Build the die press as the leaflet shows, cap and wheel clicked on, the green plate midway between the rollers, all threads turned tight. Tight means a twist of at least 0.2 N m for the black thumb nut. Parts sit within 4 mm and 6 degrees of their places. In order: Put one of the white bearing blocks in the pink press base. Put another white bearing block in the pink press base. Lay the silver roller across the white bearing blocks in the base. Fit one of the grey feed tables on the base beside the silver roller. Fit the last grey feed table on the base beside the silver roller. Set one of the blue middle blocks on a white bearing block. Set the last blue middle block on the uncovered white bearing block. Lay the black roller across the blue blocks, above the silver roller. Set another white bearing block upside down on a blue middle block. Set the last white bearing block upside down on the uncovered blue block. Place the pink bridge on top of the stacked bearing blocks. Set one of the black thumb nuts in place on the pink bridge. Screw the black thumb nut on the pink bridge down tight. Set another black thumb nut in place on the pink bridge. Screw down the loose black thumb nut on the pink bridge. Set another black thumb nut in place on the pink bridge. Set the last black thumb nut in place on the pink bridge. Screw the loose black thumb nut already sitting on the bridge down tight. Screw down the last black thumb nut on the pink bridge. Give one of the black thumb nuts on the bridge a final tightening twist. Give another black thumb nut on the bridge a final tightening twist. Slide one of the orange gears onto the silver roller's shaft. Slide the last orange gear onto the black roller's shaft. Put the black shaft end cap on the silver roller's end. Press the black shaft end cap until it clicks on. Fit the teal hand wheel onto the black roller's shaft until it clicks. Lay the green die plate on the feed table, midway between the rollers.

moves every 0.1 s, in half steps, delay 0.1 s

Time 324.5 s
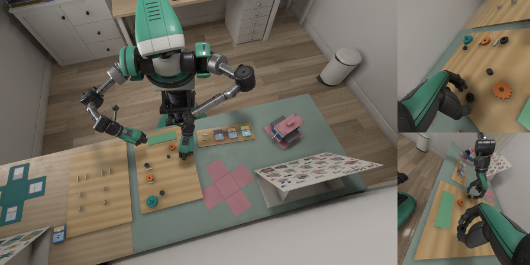C564 R414727347501600501599499488016t515532624i524562625m506564625r490543556l478542551e342715405 L474744336501600500517500598037t515479624i524427625m506427625r490460566l479461559e550677403

L500510500t500496500i500504500m500505500
L500504500
Lt500496500i500504500m500505500
Lt500497500i500504500m500505500
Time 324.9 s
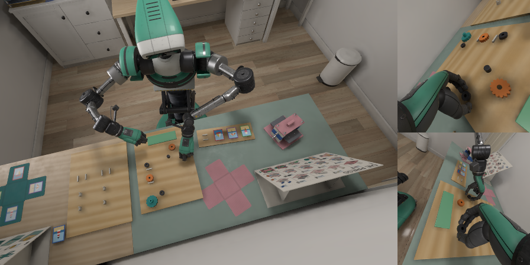C564 R414727347501600501599499488016t515532624i524562625m506564625r490543556l478542551e342715405 L474747336501600500517500598030t515476624i524430625m506431625r490460566l479461559e550679402

Lt500497500i500504500m500505500
L501500502t500497500i500504500m500505500
Lt500496500i500504500m500505500
Li500504500m500505500
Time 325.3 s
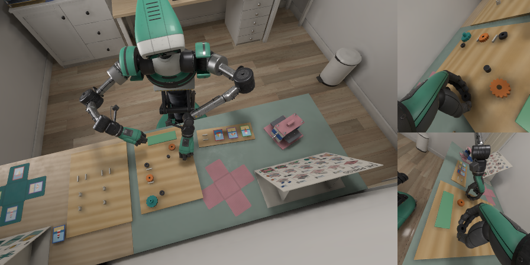C564 R414727347501600501599499488016t515532624i524562625m506564625r490543556l478542551e342715405 L474747337501600500517500598022t515473624i524435625m506437625r490460566l479461559e550679402

Lt499501500i500502500m500500499
Lt500491498i499503499m500504498r500500499l500500499
Lt501481494i498507497m499508496r500500497l500500497
Lt503473490i498510496m499512495
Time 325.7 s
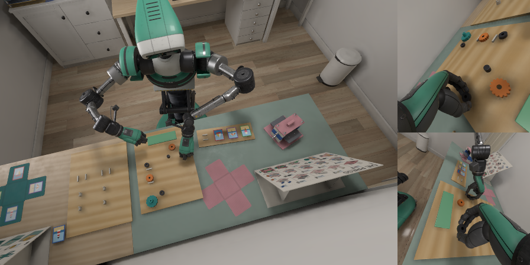C564 R414727347501600501599499488016t515532624i524562625m506564625r490543556l478542551e342715405 L474748337501600500517500598020t515473625i524437625m506438625r490460566l479461559e550679402

R501498502500498500500 L500498500t503475491i498511496r500500497
R502494506500494500500 L500492500i499512496r500500497l501499498
R503488510500488500500 L500484500i498513496m500512495l501499498
R504480519500478500500 L500468500t502477492r500500497l501499498
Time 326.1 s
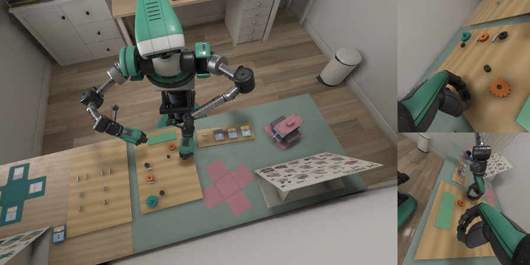C564 R415727347501600501599499489016t515532624i524562625m506564625r490543556l478542551e342715404 L474747337501600500517500598016t515469624i523437625m506439625r490460563l479461557e550679402

R506474525500468500500 L500454500500498500500r500500497l500500498
R507472530500464500500 L502448503500492500500
R508472531500462500500 L505450506500486500500m499511495r500499497l500500498e496474508
R508470531500462500500 L508462511500476500500e495476506
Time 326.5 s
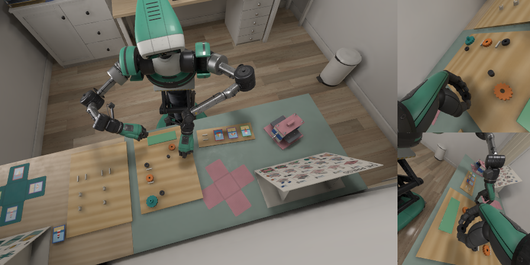C564 R416722353501600500599499511016t515532624i524562625m506564625r490543556l478542551e345714401 L474739337501600500515500599016t515470624i523437625m506440625r490460559l479460554e551676404

R508468531500462500500 L512476513500468500500e492480503
R508468531498460501500 L514484515500466500500r499499499l500499499e491482502
R510468530498460501500e517476480 L515484516500464500500
R510470530501462502500e509464486 L515484516500462500500
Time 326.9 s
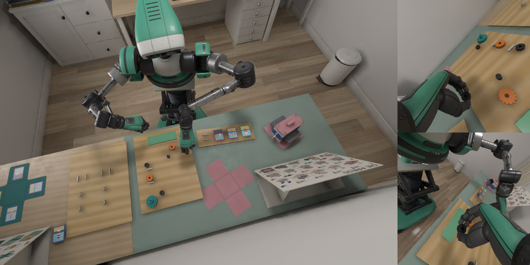C564 R418716359501600500592500539016t515532624i524562625m506564625r490543556l478542551e349712397 L477733339500600500494500600016t515470624i523437625m506440625r490459557l479459552e549671405

R508470531501462502500e504456489 L515486516502464499500r500498499l500499499
R507470532500462500500e506456491 L515486516502464499500
R508470531500462500500t503520493i498490496m500489495e512466489 L515486516500464500500
R509468528500464500500t503521492i498489496e513466488 L514484515500464500500
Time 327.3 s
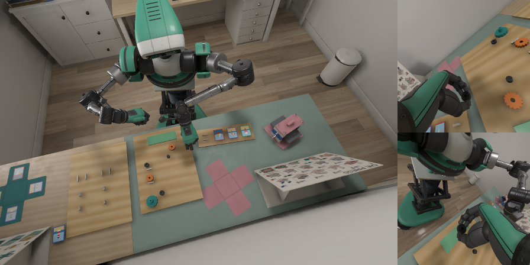C564 R419709366500600499577500564016t515532624i524562625m506564625r490543556l478542551e350703394 L480730343500600500466500594016t515470624i523437625m506440625r490457556l478458551e547668404

R507472527500466500500e512468489 L515486516500462500500
R505480521501474502500e510474493 L514486515500462500500
R504486515501484502500e508482497 L514486515500464500500
R502492509502492499500e503490500 L514486515502464499500
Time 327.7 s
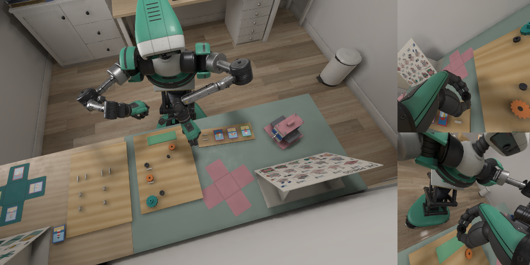C564 R421703371500600499559501581016t515532624i525562625m506564625r490543556l478542551e353696392 L483727346500600500442500581016t515470624i523437625m506440625r490457556l478458551e544665404

L515486516502464499500
L515486516500464500500
L516486515500462500500
L515486514500462500500e484482502
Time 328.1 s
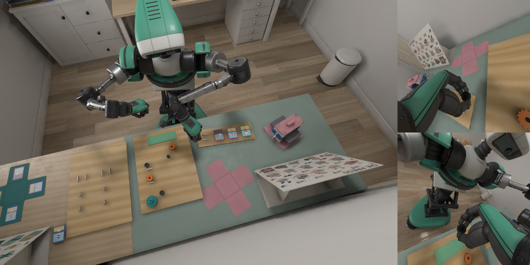C564 R421703373500600500556500583016t515532624i525562625m506564625r490543556l478542551e353695392 L486724349500600500424500565016t515470624i523437625m506440625r490457556l478458551e541663403

L514484515500464500500e479470508
L515484516500464500500e480466513
L515484516500464500500e480468513
L515486516500464500500e483478507
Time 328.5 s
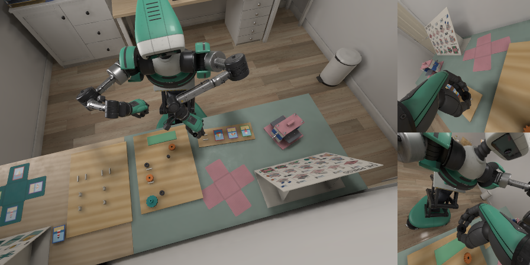C564 R421703372500600500556500583016t515532624i525562625m506564625r490543556l478542551e353696392 L490721353500600500408500538016t515470624i523437625m506440625r490457556l478458551e538658405

L515486516502464499500e490488503
L515486514502464499500e488486504
L515486514500464500500t501477492i499513496e486478511
R500500500 L515486516500462500500e490482510
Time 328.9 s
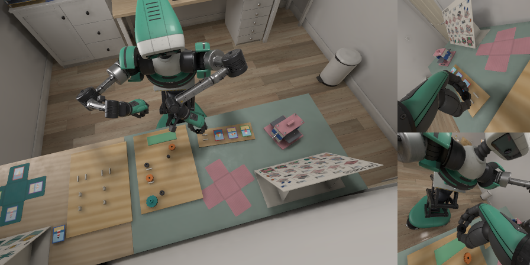C564 R421702372500600500556500583016t515532624i525562625m506564625r490543556l478542551e353695392 L493718356500600500401500515016t515470624i523437625m506440625r490457556l478458551e535654406

L515484516500462500500
L516486515500464500500
L516488515500464500500t501480493i498510496m500509496
L516486515500464500500t501484495i498508497m500507497
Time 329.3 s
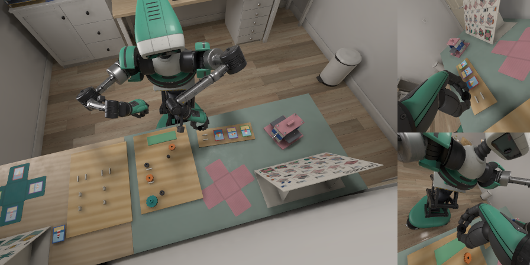C564 R421703372500600500556500583016t515532624i525562625m506564625r490543556l478542551e353695392 L496715359500600500401500484016t514470624i524438625m506439625r490457556l478458551e534651408

L515486516500464500500e494486512
L514486515500464500500m500508497e487478517
L512486513500468500500e492484513
L510490510500476500500
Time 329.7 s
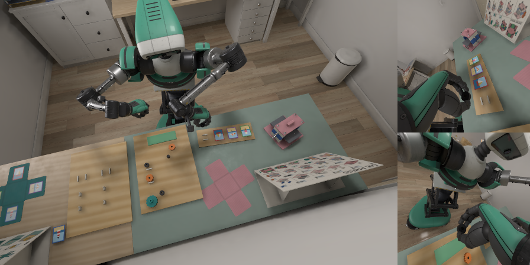C564 R421703372500600500556500583016t515532624i525562625m506564625r490543556l478542551e354696392 L499712363500600499409499458017t514470624i524437625m506439625r490457556l478458551e533649410

L508494507500484500500
hold
L501498502
hold
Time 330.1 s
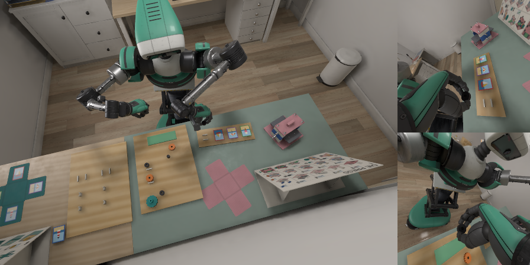C564 R421703372500600500556500583016t515532624i525562625m506564625r490543556l478542551e354696392 L501711364500600499416499447017t514470624i524437625m506439625r490457556l478458551e534648411

Lt503484496
hold
hold
B500502501
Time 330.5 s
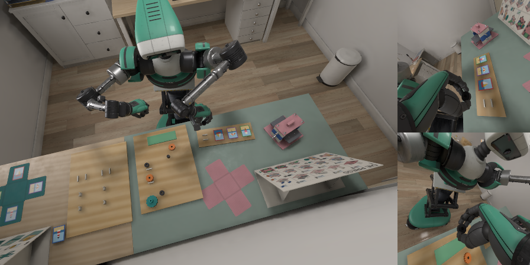C564 R421703372500600500556500583016t515532624i525562625m506564625r490543556l478542551e354696392 L501710364500600499415499447017t515470624i524437625m506439625r490457556l478458551e534648411

B500508502
B500516504
B500526507
B500534510
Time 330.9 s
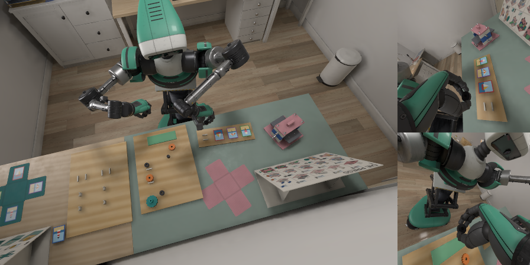C564 R426703372501600500555500583016t515532624i525562625m506564625r490543556l478542551e357696391 L506710365500600500416500446017t515470624i524437625m506439625r490457556l478458551e537648412

Rt501521493 B499541512
B499548514
B499554515
B499558517
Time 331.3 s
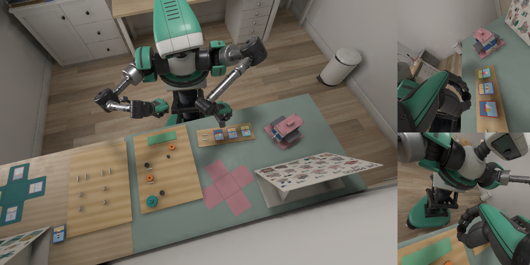C564 R449703373501600500552500585016t515532624i525562625m506564625r490543556l478542551e377696389 L529710368500600500418500443017t515470624i524437625m506439625r490457556l478458551e557648416

B499561518
B499563519
B499565518
B498565518
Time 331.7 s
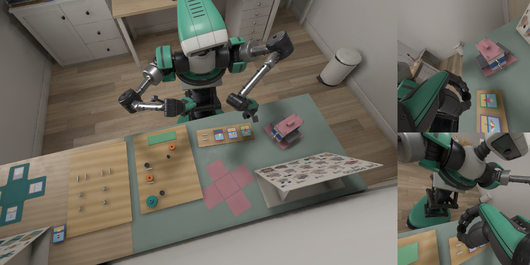C564 R482703374500600500547500588016t514532624i525562625m506564625r490543556l478542551e408696387 L562711374500600500421500438017t515470624i524437625m506439625r490457556l478458551e586648423

B498563518
B499561518
B499557517
B499552515
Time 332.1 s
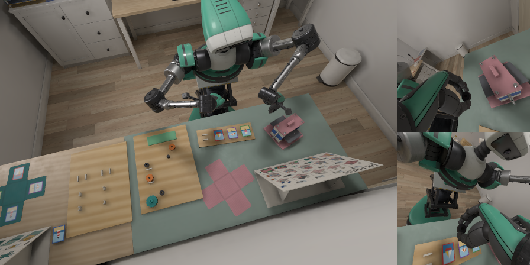C564 R514702378500600500542500591016t514532624i525562625m506564625r490543556l478542551e440696387 L594710383500600499425499434017t515470624i524437625m506439625r490457556l478458551e616648433

B499546514
B500540512
B500532509
B500524506
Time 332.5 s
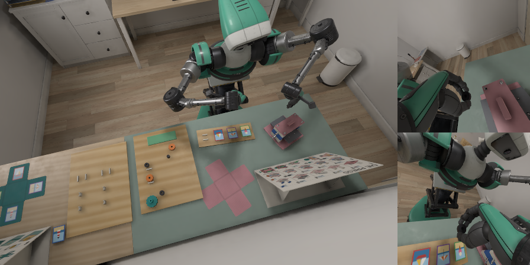C564 R537702382500600500539500592016t514532624i525562625m506564625r490543556l478542551e464696388 L617711390500600499427499431017t515470624i524437625m506439625r490457556l478458551e638648441

B500515504
Rt503521493 B500507502
hold
hold
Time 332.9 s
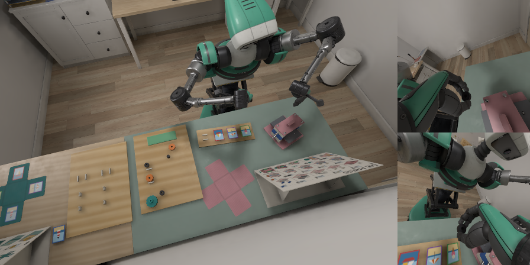C564 R544703383500600500538500593016t515532624i525562625m506564625r490543556l478542551e473696388 L623711391500600499428499431017t515470624i524437625m506439625r490457556l478458551e645648444

hold
hold
hold
hold
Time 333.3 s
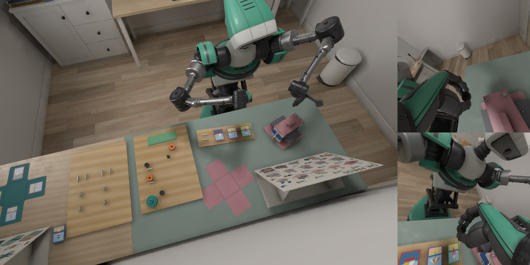C564 R543703383500600500538500593016t515532624i525562625m506563625r490543556l478542551e473696388 L623711391500600499428499431017t515470624i524437625m506439625r490457556l478458551e645648444

hold
R514500505 L502506486
R536500511 L506514468
R562500516 L511524457t502483494m500507497
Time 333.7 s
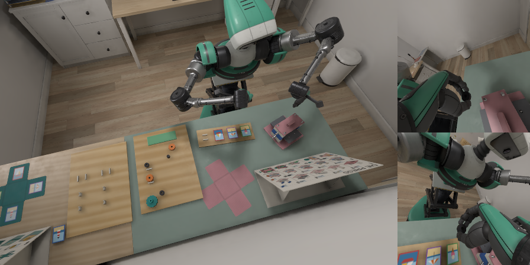C564 R545703384500600500538500593016t515532624i525562625m506563625r490543556l478542551e474696388 L623711389500600499428500431017t515470624i524437625m506439625r490457556l478458551e645649443

R583500521 L511530457
R591500525e567486483 L507526472
R587498527t502524491i497488496m500489495e563482488 L501518492
R568498522 Lt501482494i498510497
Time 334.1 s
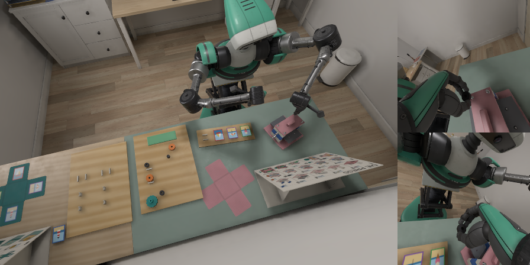C564 R563703388500600500538500593016t515532624i525562625m506563625r490543556l478542551e486694384 L625717382500600500428500431017t516470624i524437625m506439625r490457556l478458551e643652437

R545498514
R522500506
hold
hold
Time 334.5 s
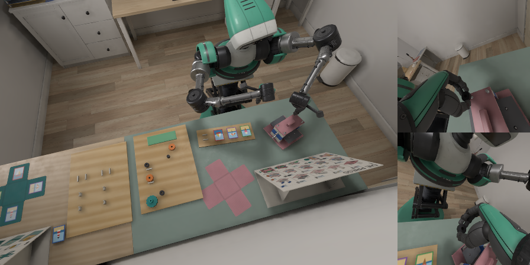C564 R571703391500600500538500593016t515532624i524562625m506563625r490543556l478542551e494692383 L625718382500600499428499431017t515470624i524437625m506439625r490457556l478458551e643653437

hold
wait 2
Lt502481494i498511497m500508497
L502502499t503480494m500509497
L503504500t503480493i498511496
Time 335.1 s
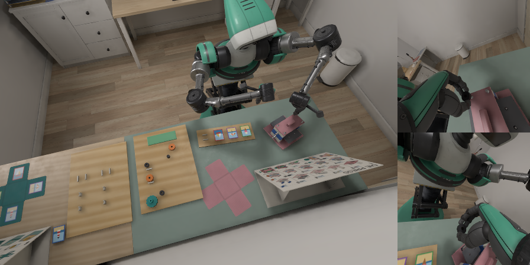C564 R571703391501600500538500593016t515532624i524562625m506563625r490543556l478542551e494692383 L625718382500600499428499431017t515470624i524437625m506439625r490457556l478458551e643653437

L504506502503498500500t503479493i498512496m499510496
L504508502t502479493
L503506500
L503502500t502478492
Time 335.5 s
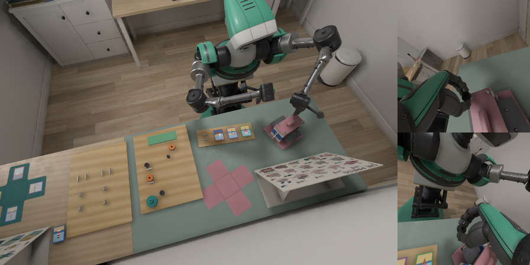C564 R571703391501600500538500593016t515532624i524562625m506563625r490543556l478542551e494692383 L626719382500600501429500430017t516470624i523437625m506439626r490457556l478458551e643653436

hold
hold
Lm500510495
hold
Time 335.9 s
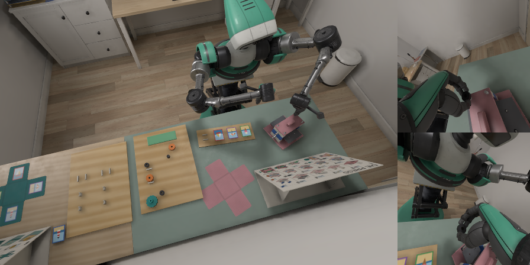C564 R571703391501600500538500593016t515532624i524562625m506563625r490543556l478542551e494692383 L626719382500600501429500430016t516470624i523437625m506439626r490457556l478458551e643654436

hold
L498500501
L498500501498500501500t502477492i498513495
L497502500
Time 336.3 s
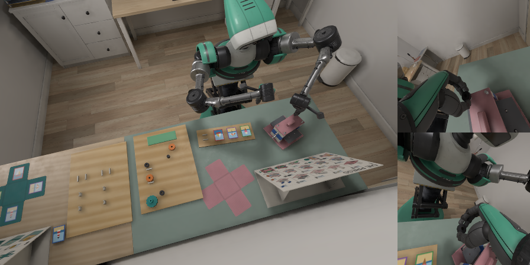C564 R571703391501600500538500593016t515532624i524562625m506563625r490543556l478542551e494692383 L626719382500600501429500430016t516470624i523437625m507439625r490457556l478458551e643654436

hold
L498504501
L500506503
L501508502
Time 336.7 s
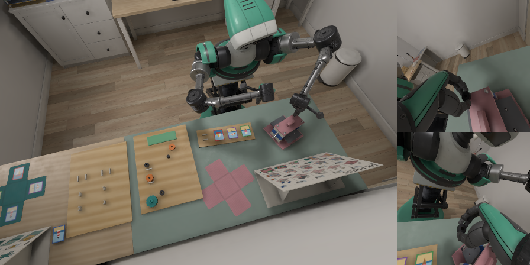C564 R571703391501600500538500593016t515532624i524562625m506563625r490543556l478542551e494692383 L625720382499600500429499430016t515470624i523437625m507439625r490457556l478458551e644654436

L501510502
L500512500
L499510498
hold
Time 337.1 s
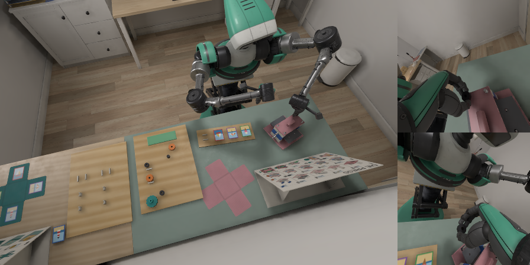C564 R571703391501600500538500593016t515532624i524562625m506563625r490543556l478542551e494692383 L626722383499600500429499430016t515470624i523437625m507440625r490457556l478458551e644655436

hold
hold
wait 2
L499498498500546500500t501488497i499507498m499506498e505486516
L500498497499592498500t499500500i500501500m500501500
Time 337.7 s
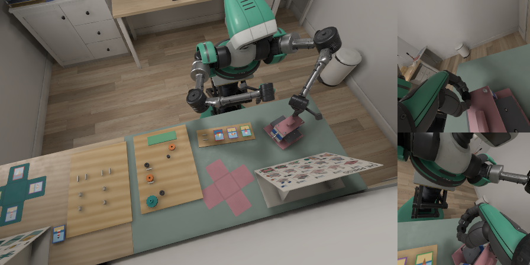C564 R571703391500600500538500593016t515532624i524562625m506563625r490543556l478542551e494692383 L626723383499600500429500430016t515470624i523437625m507439625r490457556l478458551e644655436

L500498497499610498500t500499500i500501500m500501500
L502498499500612500500t500499500
L502500499500614500500e574526560
L502500499500612500500e588554562
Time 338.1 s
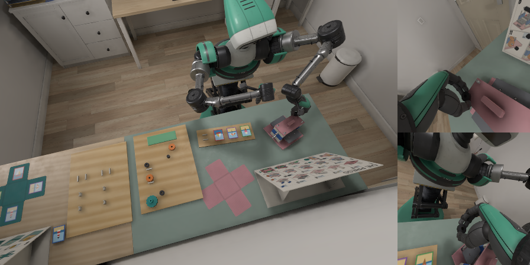C564 R571703391501600500538500593016t515532624i524562625m506563625r490543556l478542551e494692383 L626723382499600500401500486019t515471624i523436625m506438626r490457556l478458551e651652445

L502500499500610500500t501497499e592574567
L502500499500610500500t501496499
L502498499500610500500
L502500499500610500500t500494498i500502499
